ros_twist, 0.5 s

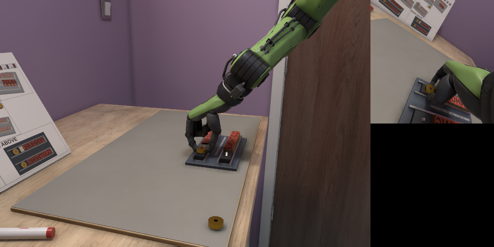R 277 -432 43, 0 1 -100, 50 -86 -1, 7, tips 13 32 123, 18 64 124, 6 44 69, -10 41 61. Base. Camera 711 135 320, -53 -79 -29, -83 56 0

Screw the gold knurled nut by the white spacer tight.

twist: {linear: {x: 0.000, y: 0.001, z: 0.000}, angular: {x: 0.02, y: 0.02, z: -0.89}}
gripper: {position: 0.008}
thumb: {thumb_x: -0.011, thumb_y: -0.045, thumb_z: 0.017}
index: {index_x: -0.003, index_y: 0.045, index_z: 0.017}
middle: {middle_x: 0.000, middle_y: 0.000, middle_z: 0.000}
ring: {ring_x: 0.000, ring_y: 0.000, ring_z: 0.000}
cmd_vel: {linear: {x: 0.000, y: 0.000}, angular: {z: 0.000}}
